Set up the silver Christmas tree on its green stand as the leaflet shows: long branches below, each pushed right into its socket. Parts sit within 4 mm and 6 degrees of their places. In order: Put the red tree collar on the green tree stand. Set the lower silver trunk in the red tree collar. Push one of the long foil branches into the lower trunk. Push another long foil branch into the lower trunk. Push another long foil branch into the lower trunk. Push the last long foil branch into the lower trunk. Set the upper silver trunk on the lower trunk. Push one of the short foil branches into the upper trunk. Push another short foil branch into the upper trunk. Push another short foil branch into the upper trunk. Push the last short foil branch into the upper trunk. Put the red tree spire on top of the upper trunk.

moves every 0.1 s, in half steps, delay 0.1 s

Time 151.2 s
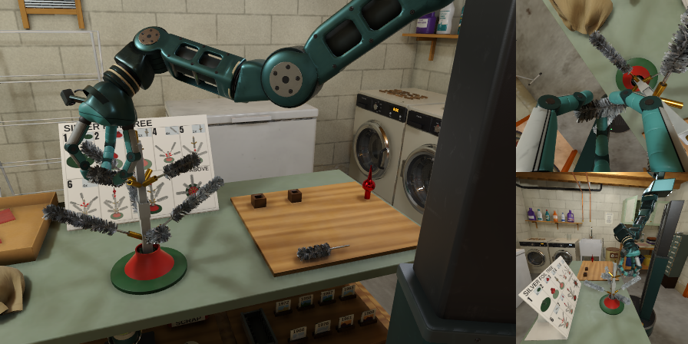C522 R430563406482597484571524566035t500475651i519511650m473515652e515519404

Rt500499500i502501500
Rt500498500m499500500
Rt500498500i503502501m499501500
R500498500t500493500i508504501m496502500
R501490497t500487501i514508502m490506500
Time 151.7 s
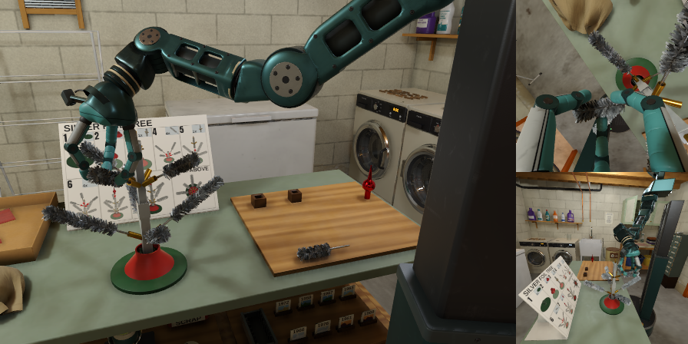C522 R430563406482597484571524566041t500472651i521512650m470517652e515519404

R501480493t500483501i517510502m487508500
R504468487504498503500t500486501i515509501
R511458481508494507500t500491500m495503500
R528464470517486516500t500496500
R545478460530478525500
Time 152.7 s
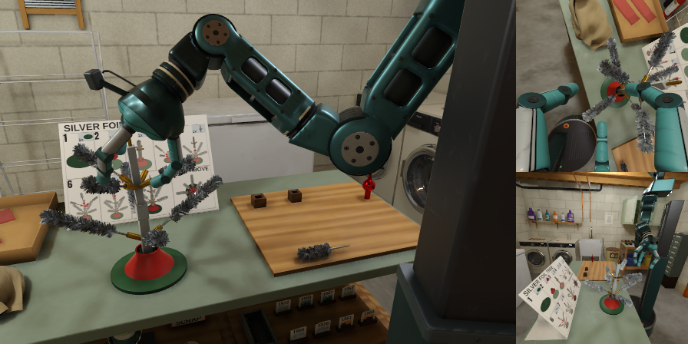C522 R449555389447582521538501592081t500452652i542524652m458525652e539541387

R571522469569466517500
R565538501564464499500
R557552534560460481500
R548564563556456465500
R544574579552454456500
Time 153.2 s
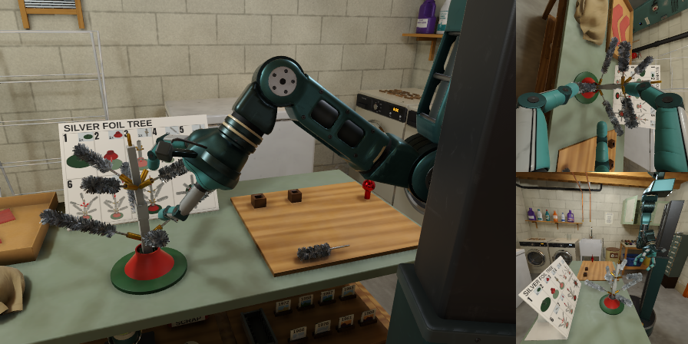C522 R467564390432561542504446584081t500452652i542524652m458525652e565549381

R542576584550454453500
R544574583549452451500
R544572583546450450500
R545572585545450451500
R543574586545448451500
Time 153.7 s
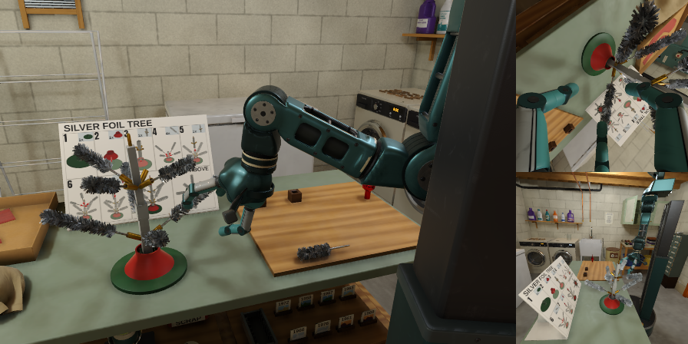C522 R480585413441569542444428540081t500452652i542524652m458525652e566549383

R542574584545446451500
R544572583540446451500
R548568579535446449500
R557552565525446447500
R570534545514448444500
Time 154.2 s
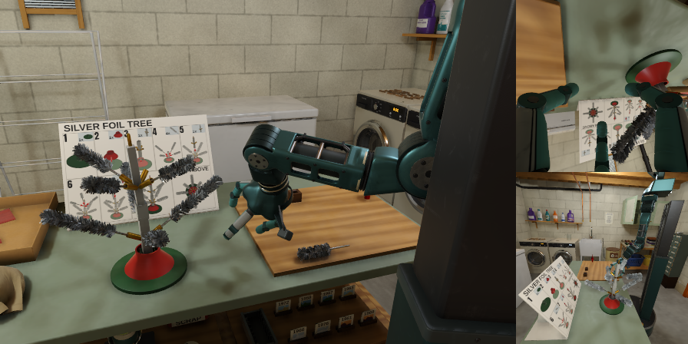C522 R493604435454578542411459479081t500452652i542524652m458525652e566549384

R584514525498452438500
R594500509486456436500
R599494502478456437500
R599496497472458440500
R584504498472464449500
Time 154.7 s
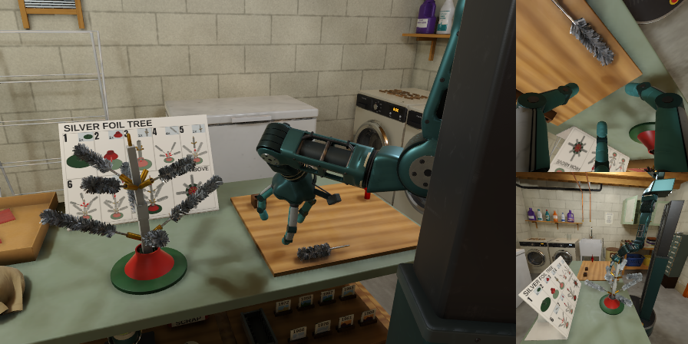C522 R519607439491598519420504440081t500452652i542524652m458525652e568549385

R563512497477472462500
R539518498484482477500
R520518499493492490500
R506510499498496496500
hold
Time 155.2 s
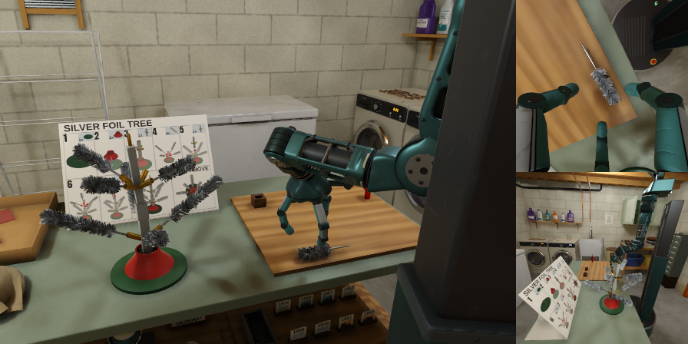C522 R532611438513599504434512425081t500452652i542524652m458525652e568549386

hold
hold
R500522500t500506500i495497500m505497500
R503542501t500511500i490494500m510494500
R505548502t500512500i490494500m510494500
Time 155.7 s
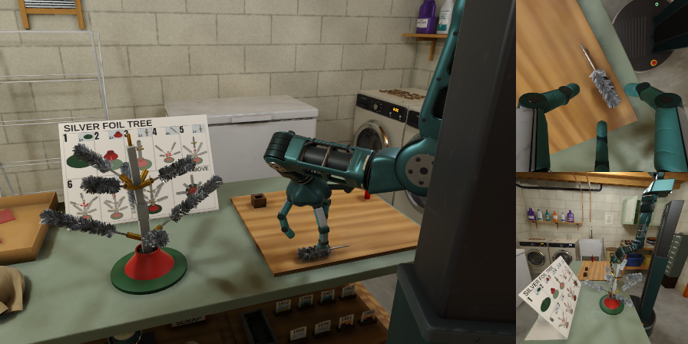C522 R532614438514599504435512425075t500455652i539523652m460523652e568549386

R505544502t500501500i498499500m502499500
R504534500t500506499i492495498m509495498
R503520501t500503500i497498500m504498500
R503510501t500506499i494496499m507496499
Rt500500501i501500501m499500501
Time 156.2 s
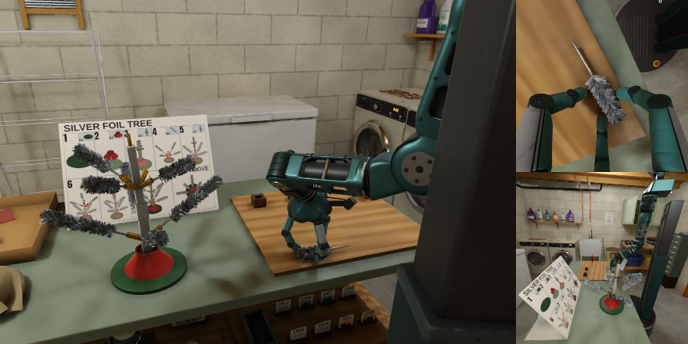C522 R533623438513599504435512425052t500465652i529517652m471517652e567549387

hold
hold
Rt500503500i498499500m502499500
Rt500505500i496498500m504497500
Rt500505500
Rt500505500i496498500m504497500
